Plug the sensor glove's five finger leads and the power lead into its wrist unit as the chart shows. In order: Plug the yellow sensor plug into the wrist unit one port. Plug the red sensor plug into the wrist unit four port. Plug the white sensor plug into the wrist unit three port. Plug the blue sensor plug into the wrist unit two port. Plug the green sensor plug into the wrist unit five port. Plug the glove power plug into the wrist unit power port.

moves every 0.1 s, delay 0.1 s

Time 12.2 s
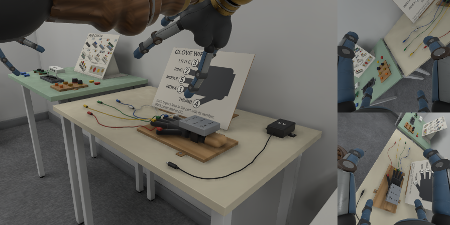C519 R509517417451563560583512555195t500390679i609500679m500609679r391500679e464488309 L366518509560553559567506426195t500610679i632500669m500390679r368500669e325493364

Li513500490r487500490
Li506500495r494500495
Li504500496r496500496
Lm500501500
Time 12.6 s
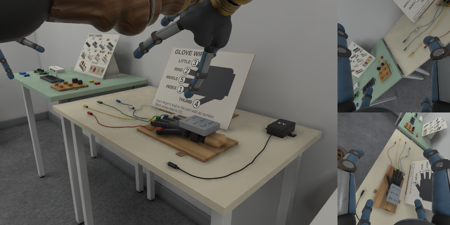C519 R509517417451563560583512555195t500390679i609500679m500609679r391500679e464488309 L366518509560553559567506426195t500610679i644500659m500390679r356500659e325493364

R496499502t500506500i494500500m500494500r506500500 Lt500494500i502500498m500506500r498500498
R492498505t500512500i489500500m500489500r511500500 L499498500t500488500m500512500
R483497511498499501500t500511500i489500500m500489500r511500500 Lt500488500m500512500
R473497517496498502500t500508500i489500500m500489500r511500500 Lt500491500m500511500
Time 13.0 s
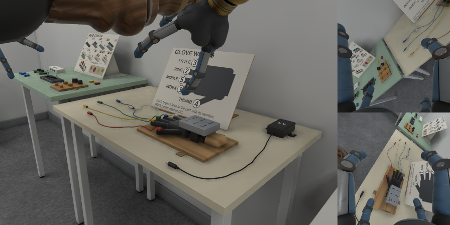C519 R506517420450564559583513555178t500401679i599500679m500599679r401500679e463488310 L366517509560553559567506426177t500599679i643500660m500402679r357500660e325493364

R465497524495498503500t500506500i489500500m500489500r511500500 Lt500494500m500511500
R459495528495498503500t500505500i489500500m500489500r511500500 Lt500495500m500511500
R456495530494497503500t500506500i489500500m500489500r511500500e506498511 Lt500495500m500511500
R456496530494497503500t500507500i489500500m500489500r511500500e510496511 Lt500493500m500511500
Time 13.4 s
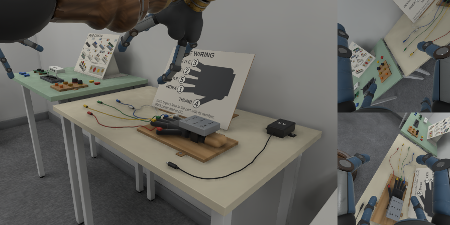C519 R489515431446566552580522556158t500409679i586500679m500586679r414500679e463488315 L366517509560553559567506426156t500591679i643500660m500415679r357500660e325493364

R456496530495497504500t500508500i489500500m500489500r511500500e511495514 Lt500492500m500511500
R456496530495497504500t500508500i489500500m500489500r511500500e511495516 Lt500492500m500512500
R456497530494498504500t500508500i489500500m500489500r511500500e512494519 Lt500492500m500512500
R456497530495498504500t500509500i489500500m500489500r511500500e513493521 Lt500492500m500512500
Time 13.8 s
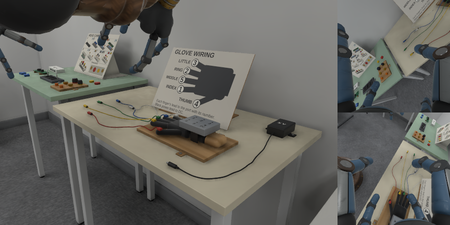C519 R470514445440568543576532557134t500419679i573500679m500573679r427500679e468486322 L366517509560553559567506426133t500581679i643500660m500429679r357500660e325493364

R455497529495497504500t500509500i488500500m500488500r512500500e513491523 L499499499t500492500m500512500
R455498529495497504500t500509500i488500500m500488500r512500500e512490526 Lt500492500m500512500
R456499530495498504500t500510500i488500500m500488500r512500500e511489529 Lt500492500m500512500
R456501529495498503500t500511500i487500500m500487500r513500500e509489532 Lt500489500m500512500
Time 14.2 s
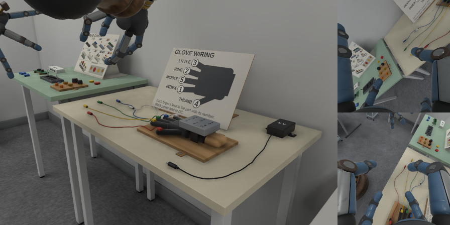C519 R450514458434568533571541557109t500431679i559500679m500559679r441500679e474481333 L366517509560553559567506426108t500571679i643500660m500443679r357500660e325493364

R455502528495498503500t500512500i487500500m500487500r513500500e506488534 Lt500488499m500513498
R455503528495498504500t500512500i487500500m500487500r513500500e504487535 Lt500488499m500513493
R459505525495498504500t500513500i487500500m500487500r513500500 Lt500488500m500512490
R464508520496498503500t500513499i494500499m500494499r506500499 Lt500489500m500511486
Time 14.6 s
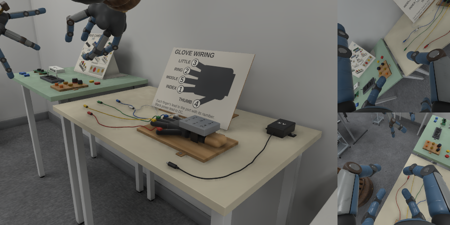C519 R431516470430567524566550556078t500446679i543500679m500543679r457500679e476476348 L366518509560553559567506426077t500556679i643500660m500459673r357500660e325493364

R473508514498499502500t500513499i495500499m500495499r505500499 Lt500489498m500512490
R483507507499500502500t500506499 Lt500488492m500511494
R493504502i493500498m500493498r507500498 Lt500489490m500511498
R498501499t500501500i499500500m500499500r501500500 Lt500490489m500506500
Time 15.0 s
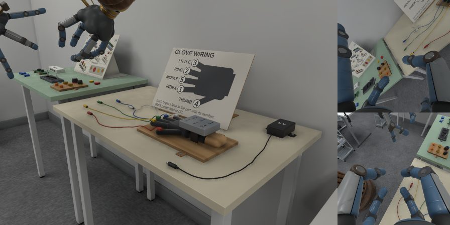C519 R422519474428566521564553555061t500457678i538500678m500538678r462500678e474474355 L366518509560553559567506426048t500540672i643500660m500473663r357500660e325493364

Rt500504501 Lt500488491m500505500
Ri502500501m500502501r498500501 Lt500490495m500504500
R500500499t500504501 Lt500493498
Rt500503499i495500499m500495499r505500499 Lt500495499
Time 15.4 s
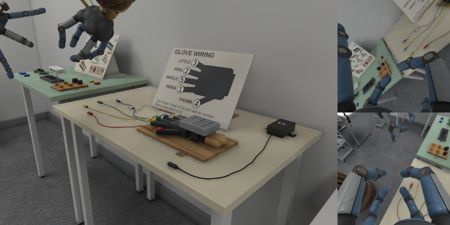C519 R422519474428566521564553555057t500461679i538500679m500538679r462500679e473474354 L366517509560553559567506426030t500528663i643500660m500478663r357500660e325493364

Rt500501499i500500501m500500501r500500501 Lt500496500
R500499498i501500500m500501500r499500500 L500498498t500495500
L500498497t500499499i502500498m500502499r498500498
Ri501500500m500501500r499500500 Lt500497498i500500499m500506497r500500499
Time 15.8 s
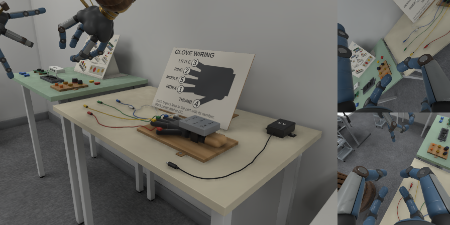C519 R422519474428566521564553555056t500462678i537500679m500537679r463500679e473474354 L366517509560553559567506426024t500523663i643500660m500479663r357500660e325493363

Lt500499499i502500498m500502499r498500498
Lt500496499i502500498m500504498r498500498
Lt500499501i503500497m500497502r497500497
L500499499i503500497r497500497
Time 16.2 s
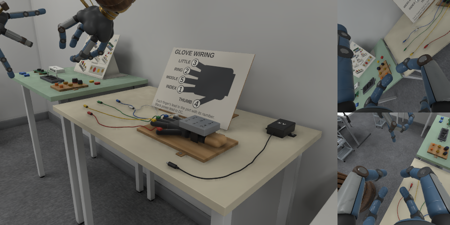C519 R422519474428566521564553555056t500462678i538500679m500538679r462500679e473474354 L366517509560553559567506426017t500520662i640500663m500483661r360500663e325493363

L502498500i503500497r497500497
L504496500501501500500i503500497r497500497
L505495500i503500497r497500497
L507494501501501501500
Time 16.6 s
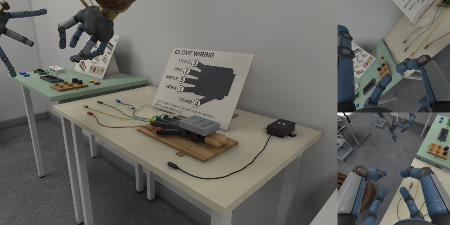C519 R422519474428566521564553555056t500462678i538500679m500538679r462500679e473474354 L368516509561553559566507426021t500520662i637500665m500480663r363500665e325493364

L509493502501501501500i505500496r495500496
L510492502501502501500i506500495r494500495e505501508
L511490503502502501500e506501509
L512489504502502502500i505500496r495500496e504500509
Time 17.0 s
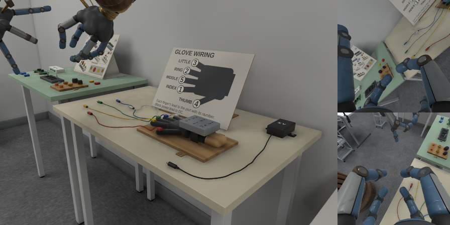C519 R422519474428566521564553555056t500462678i538500679m500538679r462500679e473475354 L372513511561553559565509424021t500520662i640500663m500480663r360500663e326494367

L514489503502502502500i505500496r495500496e503500510
L514487503503502502500i505500496r495500496e503501511
L516486504503503502500i503500497r497500497e503501512
L516485505503503502500e502500514
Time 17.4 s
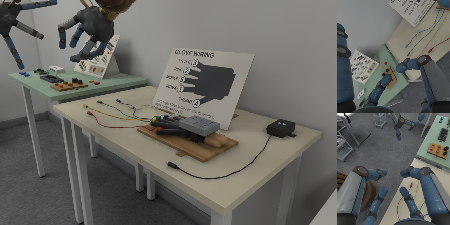C519 R422519474428566521564553555056t500462678i538500679m500538679r462500679e473475354 L378508513562553558561514422021t500520662i644500659m500480663r356500659e327494370

L516484504503503503500e502500514
L517483504503503503500e502500514
L516482504504503503500e501499515
L517482503504504504500e500499515
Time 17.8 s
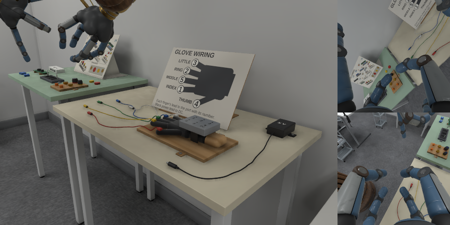C519 R422519474428566521564553555056t500462678i538500679m500538679r462500679e473474354 L386501516562553558557521420021t500520662i646500658m500480663r354500658e328494375

L516482503504504505500e499500517
L515482504505503505500
L515482503505503505500
L515483501505503505500
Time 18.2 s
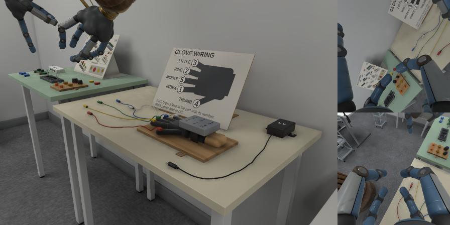C519 R422519474428566521564553555056t500462678i538500679m500538679r462500679e473475354 L392494518561554558551530419021t500520662i646500658m500480663r354500658e328494382

L514484500505503506500
L513484500505504507500e494498518
L511485499505504507500e491498519
L510486499505503508500e488497519
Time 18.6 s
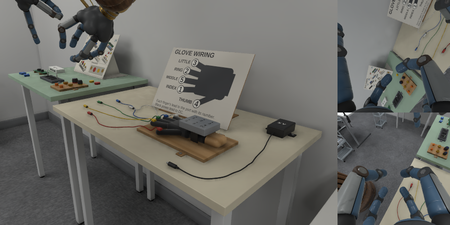C519 R422519474428566521564553555056t500462678i538500679m500538679r462500679e473475354 L398488519559555559544540419021t500520662i646500658m500480663r354500658e326493387

L510487497505504509500e487497519
L508490496505503509500e487497516
L508493494505503508500e487498514
L505495493505503509500e485497514
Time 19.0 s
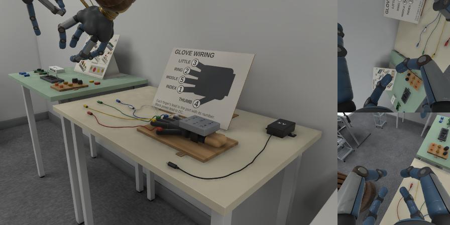C519 R422519474428566521564553555056t500462678i538500679m500538679r462500679e473475354 L401484518554558561534551421021t500520662i646500658m500480663r354500658e322492393

L503497492504503509500e483497514
L502499492504503509500e481496514
L501500491504504510500e475494518
L499501490504506510500e469491523
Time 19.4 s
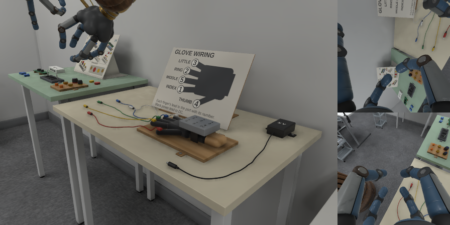C519 R422519474428566521564553555056t500462678i538500679m500538679r462500679e473475354 L402484515548562562522560423021t500520662i646500658m500480663r354500658e314491397

L497502491502508509500e466489526
L495503492501508508500e466487527
L494504492500508508500e467485527
L492506491500508509500e468484526
